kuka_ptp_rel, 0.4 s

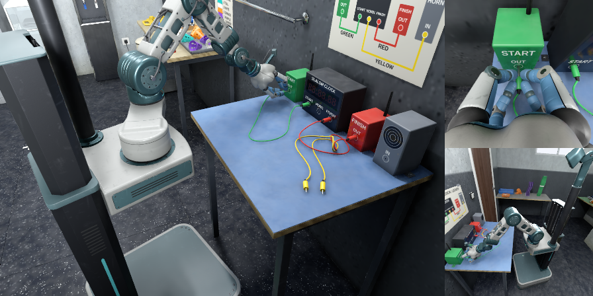R joints -60 56 39 110 15 -17 152, 707 102 58, 74 -20 -64, -62 -57 -54, 15, tips 0 -16 158, 17 0 158, 0 18 158, -18 0 158. Torso joints 537. Base. Camera -185 -718 614, 47 66 -58, 80 -60 -4

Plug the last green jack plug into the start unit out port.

PTP_REL {A1 1.37, A2 -1.00, A3 1.11, A4 -2.19, A5 -0.38, A6 0.99, A7 -0.61}
GRIP(0.2)
SET_middle({middle_x 0.0, middle_y -0.1, middle_z -1.0})
SET_ring({ring_x 1.6, ring_y 0.0, ring_z -1.0})
